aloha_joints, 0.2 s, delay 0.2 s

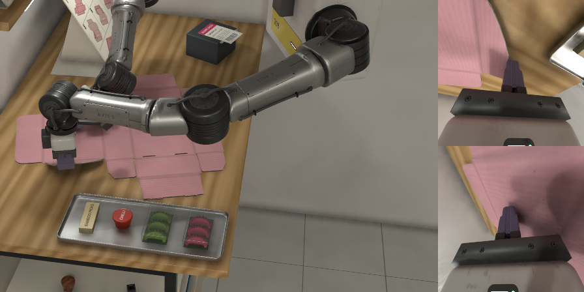R joints 84 11 -110 82 41 -66 7, 650 -12 16, 67 -7 -74, -73 7 -68, 0. L joints 78 18 -80 51 76 -88 27, 691 180 46, 0 2 -100, 10 100 2, 0. Torso joints 275. Base. Camera 779 1537 1123, -26 -75 -60, -96 29 5
[1.353, 0.321, -1.392, 0.897, 1.328, -1.533, 0.467, 0.00, 1.475, 0.195, -1.927, 1.430, 0.719, -1.155, 0.116, 0.00, 0.275, 0.000, 0.000, 0.000]

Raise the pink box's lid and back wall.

[1.371, 0.286, -1.376, 0.929, 1.335, -1.568, 0.524, 0.00, 1.464, 0.191, -1.929, 1.423, 0.719, -1.146, 0.119, 0.00, 0.275, 0.000, 0.000, 0.000]
